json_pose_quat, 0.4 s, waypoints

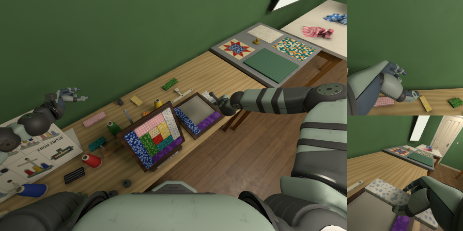R 595 -240 140, 43 35 -84, 63 -78 0, 26, tips 12 12 105, 12 63 105, 5 38 53, -8 36 47. L 495 384 322, 67 -57 -47, -65 -76 1, 33, tips 13 -8 104, 13 -71 105, 6 -36 62, -9 -33 56. Base. Head 0 58. Camera 123 1 749, 53 0 -85, 0 -100 0
{"right": {"position": [0.595, -0.240, 0.140], "rotation": [0.095, -0.903, -0.321, -0.269], "gripper": 0.026, "thumb": [0.012, 0.012, 0.105], "index": [0.012, 0.063, 0.105], "middle": [0.005, 0.038, 0.053], "ring": [-0.008, 0.036, 0.047]}, "left": {"position": [0.495, 0.384, 0.322], "rotation": [0.179, 0.806, -0.295, 0.481], "gripper": 0.033, "thumb": [0.013, -0.008, 0.104], "index": [0.013, -0.071, 0.105], "middle": [0.006, -0.036, 0.062], "ring": [-0.009, -0.033, 0.056]}, "base": [0.000, 0.000, 0.000], "head": [0.001, 1.014]}

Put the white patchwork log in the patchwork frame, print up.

{"right": {"position": [0.643, -0.172, 0.046], "rotation": [0.094, -0.904, -0.317, -0.269], "gripper": 0.011, "thumb": [0.013, 0.027, 0.103], "index": [0.014, 0.049, 0.103], "middle": [0.005, 0.038, 0.052], "ring": [-0.008, 0.035, 0.048]}, "left": {"position": [0.495, 0.385, 0.322], "rotation": [0.178, 0.806, -0.295, 0.480], "thumb": [0.012, -0.007, 0.104], "index": [0.012, -0.071, 0.105], "middle": [0.006, -0.036, 0.061]}, "head": [0.000, 1.012]}
